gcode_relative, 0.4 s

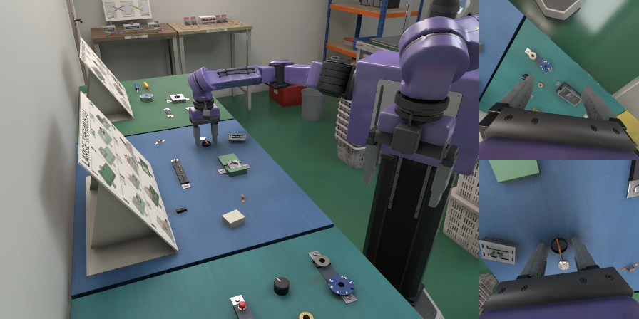R 283 -600 868, 0 0 -100, 87 -49 0, 50. L 540 101 1099, 0 0 -100, 0 100 0, 94. Camera 1083 216 1426, -67 -56 -49, -63 77 -2

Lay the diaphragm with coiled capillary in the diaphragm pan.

G4 P0
